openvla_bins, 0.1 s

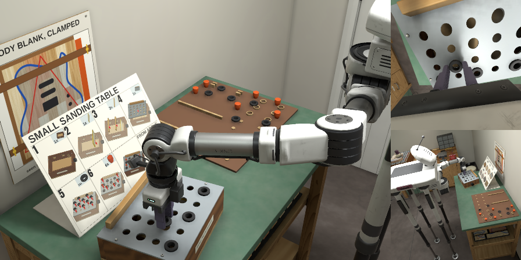R -73 210 1078, 0 82 57, 39 -53 75, 31. Base. Camera 1758, 0 -82 -57

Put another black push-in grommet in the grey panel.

128 130 129 128 128 128 0 128 128 128
